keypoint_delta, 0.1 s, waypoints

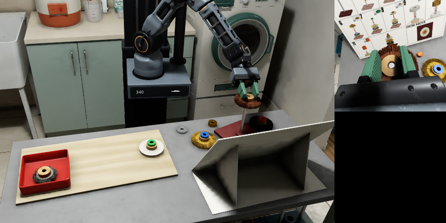R 327 605 1014, 13 42 -90, -99 -1 -14, 36. Camera 814, 2 57 82, 100 -4 0

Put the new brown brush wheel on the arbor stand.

R500566500465499495535499505
